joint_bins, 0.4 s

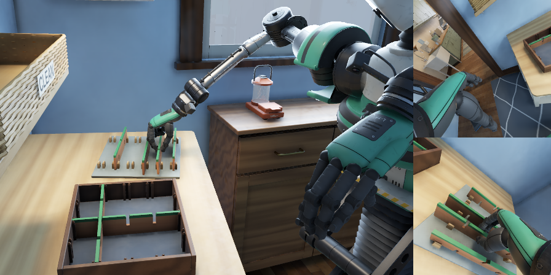R joints 64 113 -93 108 53 -20 54, 345 -596 43, 4 -1 -100, 89 -45 4, 1, tips 15 38 124, 23 54 125, 6 54 125, -10 40 58, -21 40 53. L joints 95 69 -64 136 72 -91 63, 422 189 292, 0 -1 -100, -100 0 0, 96, tips 15 12 123, 21 -106 124, 4 -106 125, -13 -107 122, -28 -104 102. Torso joints 235. Camera 800 483 569, -46 -80 -38, -87 49 4

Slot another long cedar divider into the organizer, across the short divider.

122 147 157 142 175 112 89 0 128 128 128 128 128 128 128 128 128 128 128 128 128 129 127 128 128 128 128 128 128 128 255 128 128 128 128 128 128 128 128 128 128 128 128 128 128 128 129
